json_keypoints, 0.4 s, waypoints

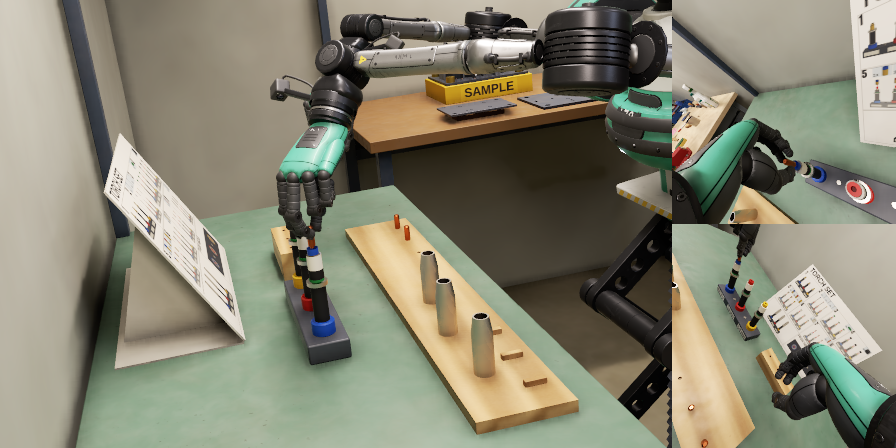R 529 -287 184, 0 0 -100, 86 50 0, 17, tips 15 31 124, 24 63 126, 6 63 125, -10 40 66, -21 39 59. L 648 90 173, 0 1 -100, -71 -71 -1, 11, tips 15 -34 124, 24 -60 125, 7 -59 125, -10 -40 66, -22 -39 59. Base. Camera 774 1106 519, -15 -93 -32, -97 20 -12
{"right": {"points": [529.6, -287.2, 303.6, 513.3, -296.9, 183.7, 545.7, -278.1, 183.6], "thumb": [15.1, 30.7, 124.3], "index": [24.2, 63.2, 125.6], "middle": [6.2, 62.9, 125.0], "ring": [-9.9, 40.1, 66.0], "little": [-21.5, 38.9, 59.2]}, "left": {"points": [647.8, 89.2, 292.8, 637.2, 79.0, 172.7, 659.1, 101.0, 172.9], "thumb": [15.3, -33.5, 124.0], "index": [23.6, -59.8, 125.1], "middle": [6.6, -59.3, 125.3], "ring": [-9.9, -39.9, 65.7], "little": [-21.6, -38.8, 59.5]}, "base": [0.0, 0.0, 0.000]}

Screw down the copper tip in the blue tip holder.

{"right": {"points": [529.6, -287.3, 303.4, 513.5, -296.9, 183.5, 545.5, -278.3, 183.4], "thumb": [15.1, 30.6, 124.3], "index": [24.1, 63.9, 125.6], "middle": [6.1, 62.7, 125.1], "ring": [-9.9, 39.9, 65.5], "little": [-21.0, 39.1, 59.2]}, "left": {"points": [647.7, 89.1, 292.0, 640.0, 81.9, 171.9, 655.9, 97.9, 172.1], "thumb": [15.4, -37.9, 124.0], "index": [23.6, -53.7, 125.2], "middle": [6.6, -57.1, 124.6], "ring": [-9.9, -39.9, 66.2], "little": [-21.3, -39.2, 59.4]}}
